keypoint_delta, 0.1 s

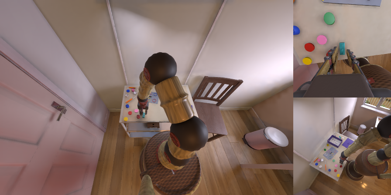R -28 880 418, 0 100 0, 100 0 -9, 32. Base. Camera 951, 0 82 57, 100 0 0

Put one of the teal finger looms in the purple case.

R501519500 B500500500
